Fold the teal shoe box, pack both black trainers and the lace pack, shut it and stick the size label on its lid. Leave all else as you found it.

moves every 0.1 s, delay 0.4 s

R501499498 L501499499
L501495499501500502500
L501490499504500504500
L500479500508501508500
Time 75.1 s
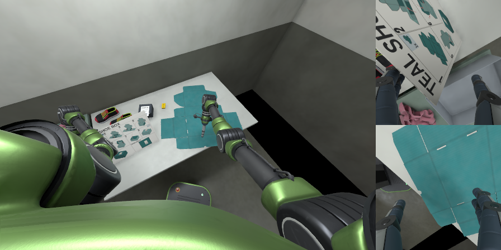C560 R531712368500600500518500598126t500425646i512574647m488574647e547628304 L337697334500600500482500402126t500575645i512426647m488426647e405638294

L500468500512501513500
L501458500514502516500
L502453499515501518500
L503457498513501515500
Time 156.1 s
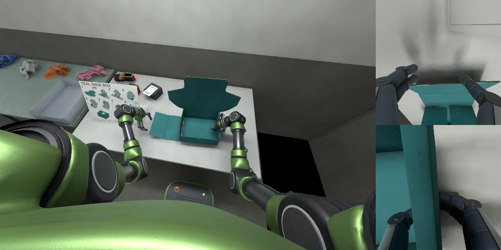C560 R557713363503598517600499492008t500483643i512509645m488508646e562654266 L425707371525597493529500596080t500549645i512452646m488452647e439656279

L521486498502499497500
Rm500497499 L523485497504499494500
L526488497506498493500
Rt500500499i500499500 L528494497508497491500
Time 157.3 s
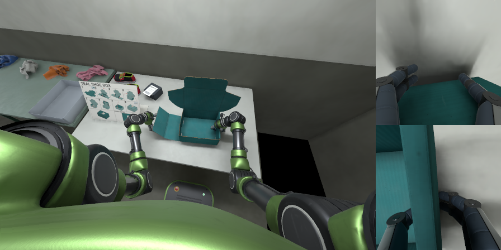C559 R557713363503598517600498491008t500483643i512509645m488507646e561654267 L446706370540591512518479596080t500549646i512452646m488452647e446658265

L514482497504500502500t500500499
Rt500501499 L516477497505501503500
L519476496506503503500
L523476496507505504500t500499500
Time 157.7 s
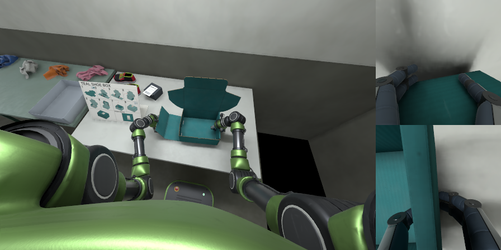C559 R557713363503598517600498491008t500483644i512509645m488507646e562654267 L453708370542588520514472595080t500549646i512452646m488452647e448659260

L526478496508507505500
L529480495509509507500t500498500
L531482495510512509500
L531484495511515509500
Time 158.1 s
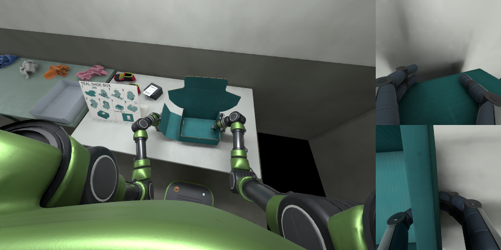C559 R557713363503598517600498492008t500483643i512509645m488508646e562654267 L459700369540588525516467593080t500550645i512452646m488452647e449659255

L530486496511517509500
L528488497510520508500t500499501
L527489498509521507500
Ri500498500 L525492499508523507500
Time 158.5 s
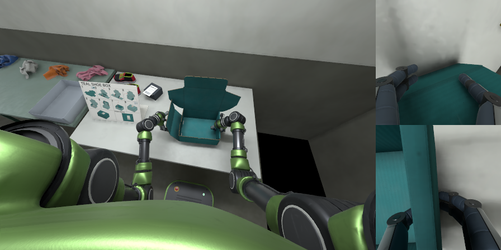C559 R557713363503598517600498491008t500483643i512509645m488508646e561654267 L468694368535589531529459586080t500549645i512452646m488452647e449659251

L524494499508523506500
L522497500507523506500
Rt500502500i500499500 L521499499507523506500t500501500
Rm500497498 L519501500506524506500t500502500
